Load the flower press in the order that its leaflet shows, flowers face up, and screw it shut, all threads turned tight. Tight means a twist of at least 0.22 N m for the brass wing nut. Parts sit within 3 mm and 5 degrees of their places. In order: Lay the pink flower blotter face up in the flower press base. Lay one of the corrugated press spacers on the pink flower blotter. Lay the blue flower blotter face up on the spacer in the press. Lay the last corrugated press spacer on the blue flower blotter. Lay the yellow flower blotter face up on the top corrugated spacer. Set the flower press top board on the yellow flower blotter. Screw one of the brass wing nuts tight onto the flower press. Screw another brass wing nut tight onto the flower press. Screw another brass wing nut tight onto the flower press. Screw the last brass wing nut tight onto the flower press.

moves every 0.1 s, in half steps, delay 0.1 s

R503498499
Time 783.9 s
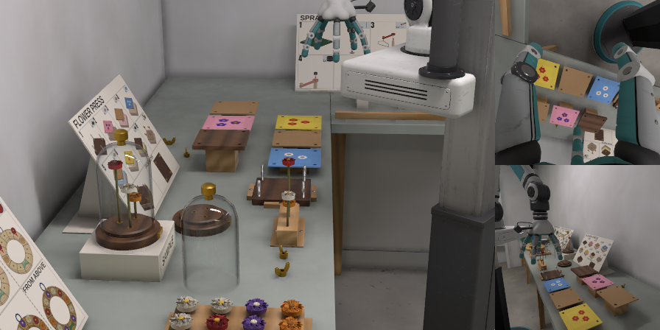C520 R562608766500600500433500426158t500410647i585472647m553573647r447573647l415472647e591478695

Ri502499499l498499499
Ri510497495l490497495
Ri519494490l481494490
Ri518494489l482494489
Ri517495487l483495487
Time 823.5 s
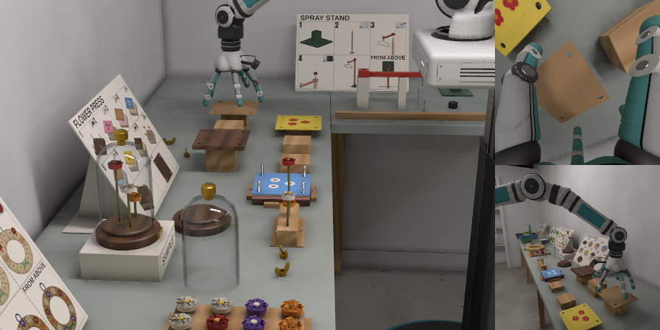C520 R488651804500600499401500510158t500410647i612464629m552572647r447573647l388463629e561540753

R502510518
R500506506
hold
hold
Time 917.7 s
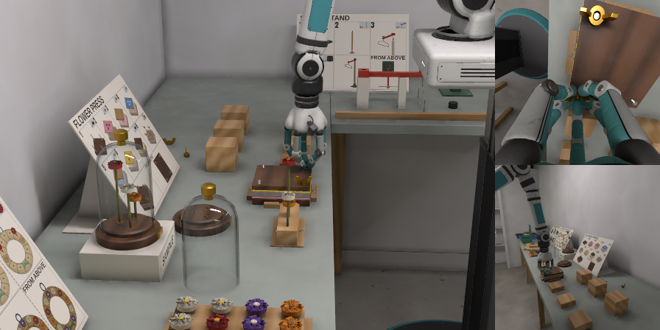C520 R536663692500600500443500582011t500484645i515495645m507511645r493509643l487497645e565503695

R505500498498606499500
R505500498500606500500
R504500500500606500500
R503500499500606500500
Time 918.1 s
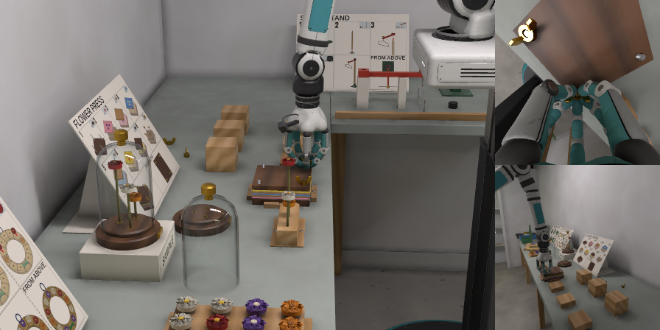C520 R537663692500600500519500598011t500484645i515495645m507511645r493509643l488497645e565502695

R503500499500606500500
R503500499500606500500
R503500499500606500500
R502500501500578500500
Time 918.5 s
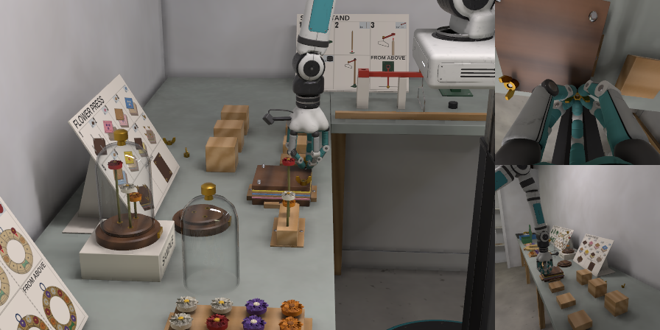C520 R537663691500600500584500554011t500484645i515495645m508510645r493509643l487497645e565502695

R502500501500534500500
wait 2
Rt501509495i487503493m500494498r503494496l507498497
Rt500503499i496501498m500498499r501498499l502499499
R504500501t500499500i501500500m501500500r500501500l499500500
R504498501
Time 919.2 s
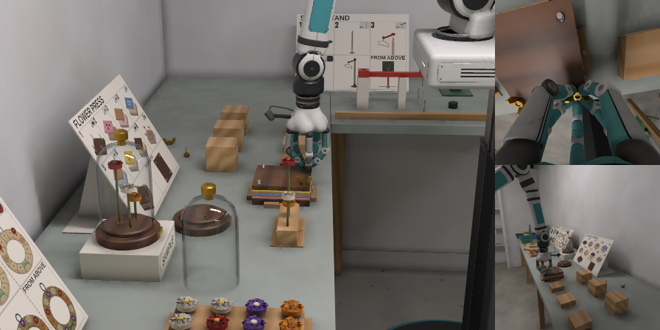C520 R537663691500600500595500532013t500483645i516494646m508511645r493510644l487497645e565502695

R504494501i499500500r500499500
R504482501m500499500l501499500
R504470501500490500500t500502499i498501499
R499468502499452502500
R495474502499414502500m500499499
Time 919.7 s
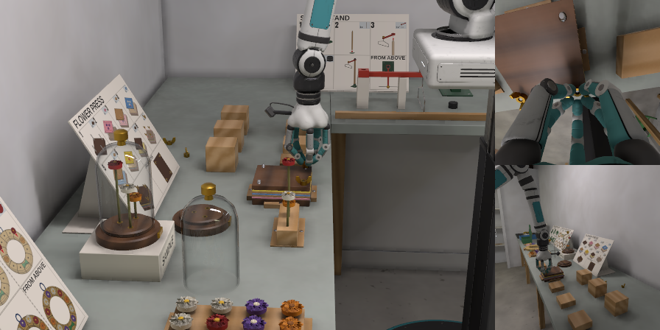C520 R537660691500600500594500534013t500483645i517494646m508511645r493510644l486496645e567500695

R497486503500400500500t500501500m500499499
R499494504501398498500i501500500m502501499r498502500l498500500
R503498503500396500500t500499501i502500501m502504501r497504502l496499501
R504498501500396500500t500498501i502499501m502504502r497505502
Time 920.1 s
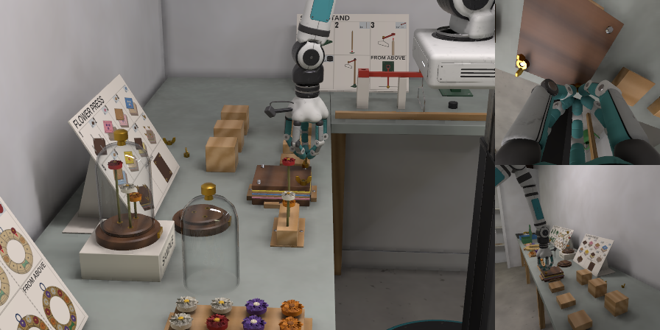C520 R536656691500600500549500587012t500484645i516495645m508511644r493510644l486496645e569497695

R502498501500396500500t500498501m502503502r497504502l497498501
R502500501500396500500t500498501
R501500503500398500500i501500501
R501498503500398500500
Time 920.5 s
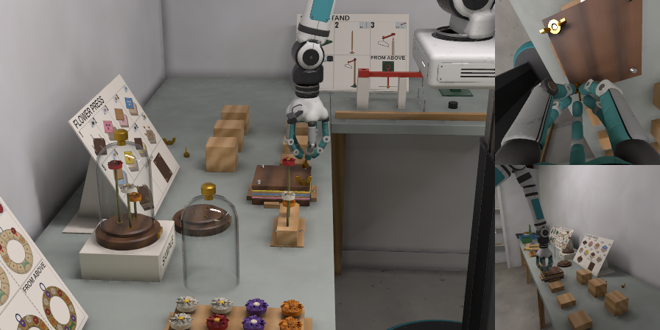C520 R537656691500600500472500596020t500482646i517494646m511515646r489514646l483494646e569497695

R503498503500396500500
R504498501500396500500r500501501
R502498501500396500500
R502498501500396500500
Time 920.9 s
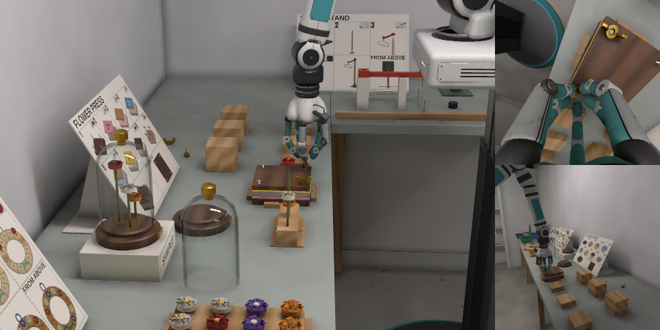C520 R537656691500600500412500548021t500481646i518494647m511515646r489515646l482494646e569497695

R501498503500398500500
R501498503500398500500
R502500501500396500500
R504500501500396500500
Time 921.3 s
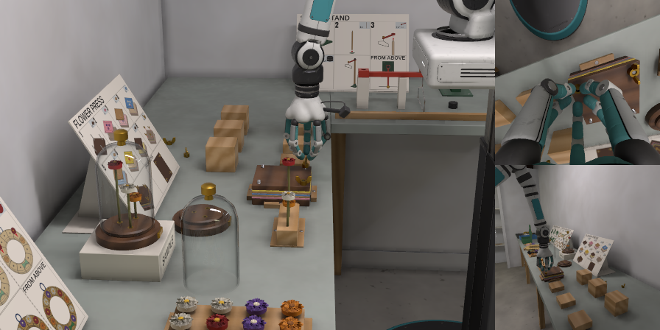C520 R536656691500600500404500472022t500481646i518494647m511515646r489516647l482494646e569497695

R502498501499396502500
R501498503499398502500
R503498503500398500500
R504498501500396500500
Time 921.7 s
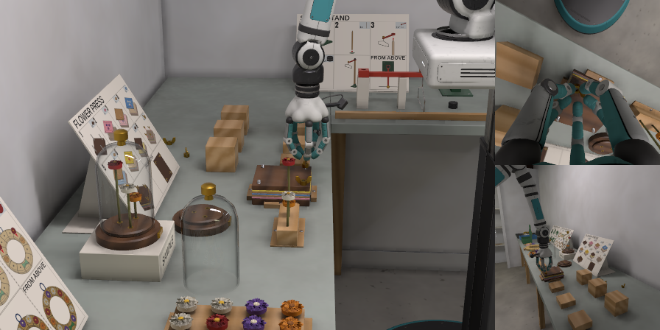C520 R536656691500600500452499412022t500481646i518494647m511515646r489516647l482494646e569497695

R502498501500396500500
R502498501502396501500
R499498502502396501500
R499498504500398500500
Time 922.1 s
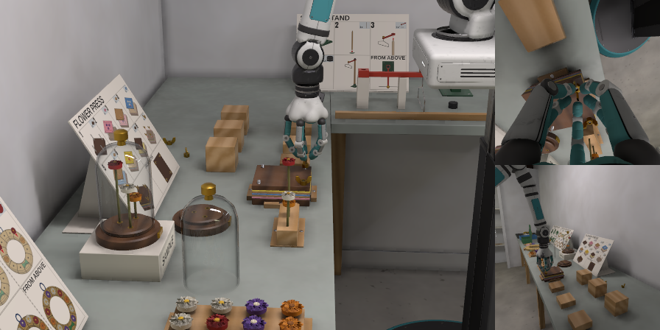C520 R536656691500600500529500404022t500481646i518494647m511515646r489516647l482494646e569497695

R497500501500398500500
R498498499500396500500
R499500497500408500500
R499502497499428502500
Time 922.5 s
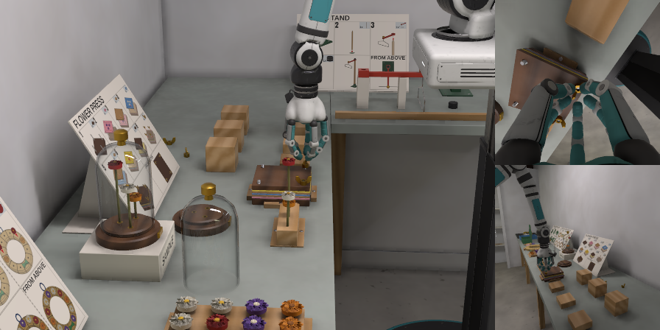C520 R536657691500600500588500453022t500481646i518494647m511515646r489516647l482494646e569498695

R500510500499454502500
R502522501500480500500
R501522503
R504512501
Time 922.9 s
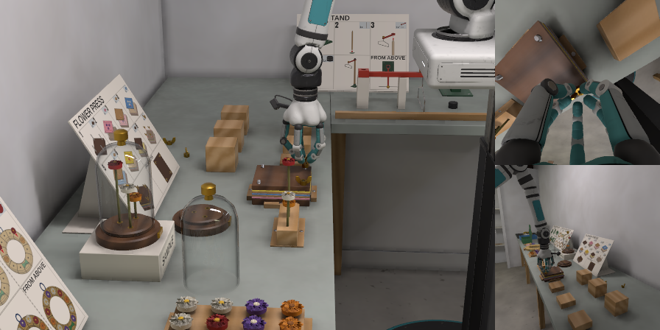C520 R535659690500600500599500489022t500481646i518494647m511515646r489516647l482493646e567500695

Rl500501500
hold
hold
R500498504500544500500l500502500
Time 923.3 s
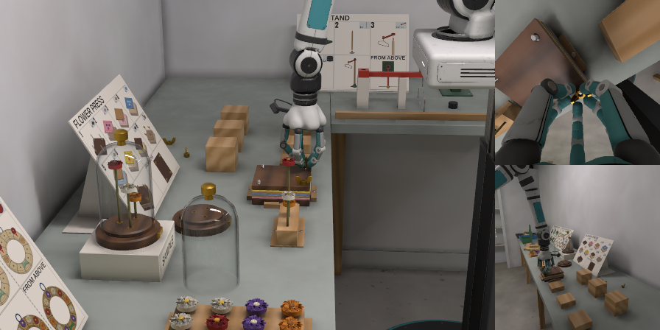C520 R535661690500600500599500489022t500481646i518494647m511515646r489516647l482493647e566501694

R500498506500588500500
R501498509498602499500
R503498508498604499500
R504498506500604500500l500499500
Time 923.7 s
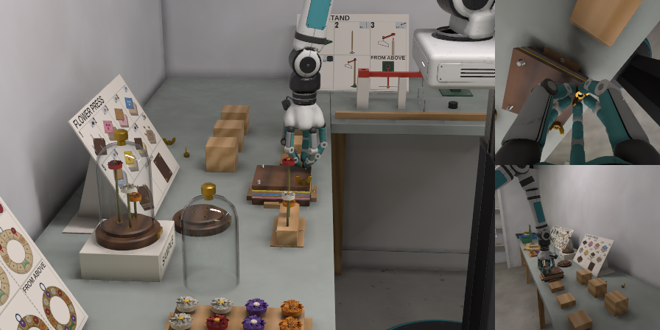C520 R535661691500600500580500441022t500481646i517492647m511515646r489516647l481495647e566501695

R506500507500604500500i502503500r500499499
R506500507500604500500
R507498505500604500500
R507498503500604500500i503503500
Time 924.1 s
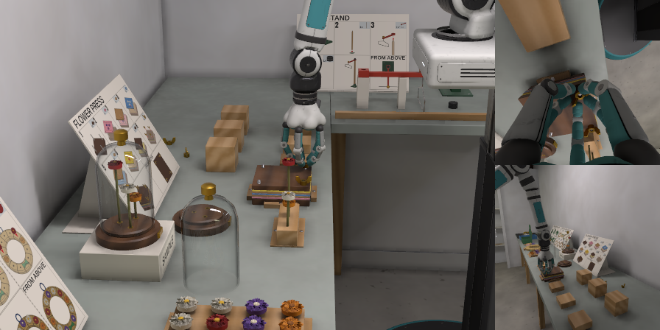C520 R535661692500600500514500401022t500481646i517493646m511515646r489516647l482494647e566501696

R507498503500604500500
R507498503500604500500
R508498501500606500500i503503501r500498499
R506498500498606499500m500501500
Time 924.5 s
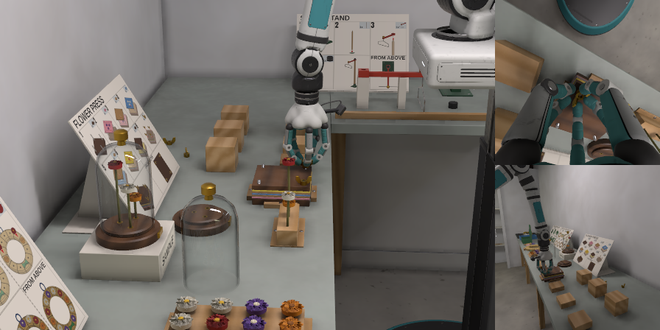C520 R536661693500600500439500420023t500481646i518494646m511515646r489517647l482494647e566501696

R507498498498604499500
R505498498500602500500
R505498498500602500500
R505498498500600500500i501501500r500497499
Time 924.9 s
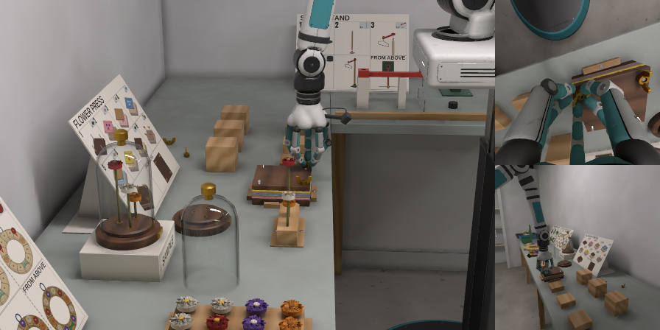C520 R538661692500600500401500488023t500481646i519495647m511516646r488517647l482494647e566501696

R503498497500600500500
R501498496499600502500i500500501
R501500496499600502500
R501498496498600499500
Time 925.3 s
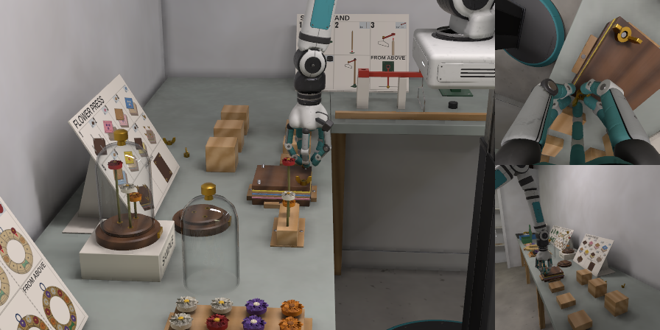C520 R538661691500600500420500560023t500481646i520495647m511516646r488516646l482494647e566501695

R501498498498600499500r501497500
R501498498500602500500i500500499
R501498498500576500500i499500499
R500500500500534500500r500497499
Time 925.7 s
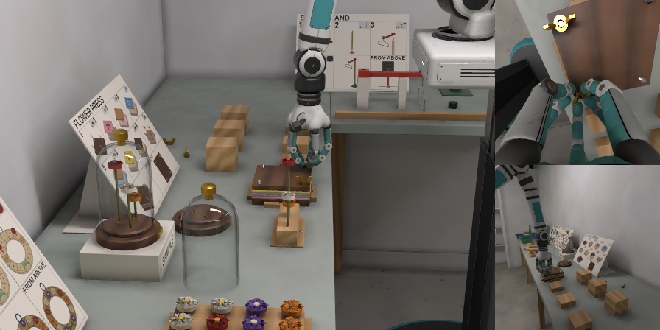C520 R537661690500600500484500599022t500481646i520494648m511516646r489516647l482494647e566501694

hold
Ri499501499r499497499
hold
R504490501500488500500
